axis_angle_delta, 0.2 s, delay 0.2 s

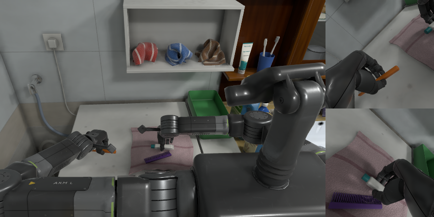R 482 184 30, 0 0 -100, 100 3 0, 18, tips 16 29 125, 21 62 125, 4 61 125, -12 59 122, -28 57 109. L 426 426 68, 24 -4 -97, -95 19 -25, 8, tips 15 -34 124, 21 -57 126, 4 -58 125, -13 -56 122, -28 -54 109. Base. Camera -301 249 786, 81 -7 -58, -6 -100 3

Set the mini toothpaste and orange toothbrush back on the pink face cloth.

right position: 0.0 0.0 -0.7; gripper: 0.3; thumb: 0.0 1.0 -0.3; index: 0.0 -0.5 -0.2; middle: 0.0 -0.3 -0.1; ring: 0.0 -0.2 -0.1; little: 0.0 0.1 0.0
left position: 0.6 -1.4 0.5; rotation: -0.27 -0.77 0.58 3.5; gripper: 0.0; thumb: -0.1 -0.9 -0.3; index: 0.0 0.6 -0.3; middle: 0.0 0.1 -0.1; ring: 0.1 0.1 -0.1; little: 0.0 0.0 0.0
base: 0.0 0.0 0.0
